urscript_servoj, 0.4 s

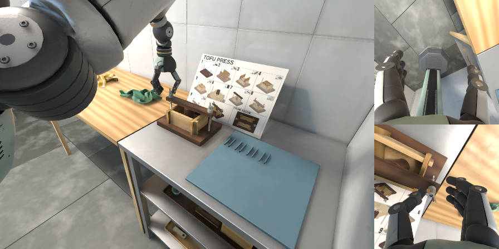R joints -48 135 28 85 -62 30 54, 567 -450 163, 1 0 -100, 37 93 0, 42, tips 0 -32 145, 23 28 147, 0 27 147, -23 28 147. L joints 118 8 -109 99 -71 25 -90, 485 -12 189, 0 0 -100, 0 -100 0, 126, tips 0 76 145, 23 -74 147, 0 -74 147, -23 -74 147. Torso joints 716. Base. Camera -195 -368 483, 81 -19 -55, -22 -98 0
servoj([-0.8439, 2.3578, 0.4967, 1.4920, -1.0869, 0.5198, 0.9451]) # right
rq_move(171) # right
set_thumb([0.000, -0.032, 0.145]) # right
set_index([0.023, 0.028, 0.147]) # right
set_middle([0.000, 0.027, 0.147]) # right
set_ring([-0.023, 0.028, 0.147]) # right
servoj([2.0556, 0.1412, -1.9050, 1.7260, -1.2374, 0.4322, -1.5648]) # left
rq_move(0) # left
set_thumb([0.000, 0.076, 0.145]) # left
set_index([0.023, -0.074, 0.147]) # left
set_middle([0.000, -0.074, 0.147]) # left
set_ring([-0.023, -0.074, 0.147]) # left
set_torso([0.716])
set_base([0.000, 0.000, 0.0000])

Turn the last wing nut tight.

servoj([-0.8588, 2.4021, 0.5192, 1.5162, -1.0655, 0.5241, 0.9250]) # right
rq_move(173) # right
set_thumb([0.000, -0.031, 0.146]) # right
set_middle([0.000, 0.028, 0.147]) # right
servoj([2.0548, 0.1409, -1.9061, 1.7240, -1.2370, 0.4324, -1.5664]) # left
set_base([0.000, 0.000, 0.0005])
